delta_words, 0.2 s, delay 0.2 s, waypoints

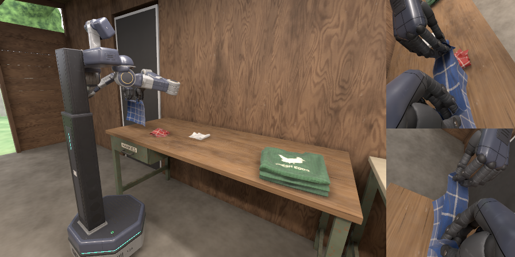R -444 175 1490, -5 100 -7, -65 2 76, 0, tips 15 41 123, 21 56 125, 4 56 124, -12 51 122, -28 53 109. L -571 174 1590, -5 100 -7, -90 -2 44, 0, tips 16 -42 123, 21 -57 125, 4 -57 125, -12 -52 122, -28 -54 110. Base. Camera 1243, 1 26 97, 100 -2 0

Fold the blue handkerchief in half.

R left 13 up 4 near 16 tipaway 2 tipright 1 open 1t501506498i500494498m500498499r500500500l500501500 L left 14 up 5 near 16 tipaway 1 close 1t500493497i499505499m500502499r500499500l500499500 B500500500
